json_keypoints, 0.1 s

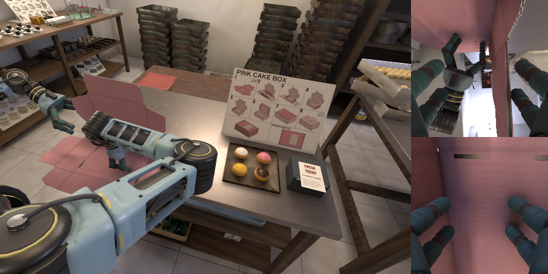R 468 -52 881, 36 0 -93, -93 -1 -36, 60, tips 19 -38 131, 19 38 131, -19 38 131, -19 -38 131. L 496 140 984, 1 -86 -50, 100 -3 6, 74, tips 19 45 131, 19 -45 131, -19 -45 131, -19 45 131. Base. Camera 44 -416 1447, 74 15 -66, 26 -96 8
{"right": {"points": [425.2, -52.4, 993.4, 505.2, -52.0, 895.5, 430.9, -52.8, 867.1], "thumb": [18.6, -37.8, 130.8], "index": [18.6, 37.9, 131.5], "middle": [-18.6, 38.5, 131.1], "ring": [-18.6, -37.9, 131.2]}, "left": {"points": [495.0, 243.7, 1044.3, 542.7, 138.7, 986.7, 448.9, 141.4, 980.9], "thumb": [18.6, 45.1, 131.4], "index": [18.6, -45.1, 130.7], "middle": [-18.6, -45.4, 130.9], "ring": [-18.6, 45.3, 131.1]}, "base": [0.0, 0.0, 0.000]}

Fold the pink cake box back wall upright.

{"right": {"points": [424.4, -53.2, 984.5, 507.9, -52.6, 888.6, 429.7, -53.4, 857.5], "thumb": [18.6, -38.0, 130.9], "index": [18.6, 42.3, 132.6], "middle": [-18.6, 47.6, 131.5], "ring": [-18.6, -38.1, 130.7]}, "left": {"points": [537.7, 243.6, 1035.7, 585.8, 139.0, 977.8, 492.0, 139.3, 975.3], "index": [18.6, -45.1, 130.5], "middle": [-18.6, -45.7, 130.9], "ring": [-18.6, 43.7, 131.2]}, "base": [-0.1, 0.0, 0.000]}
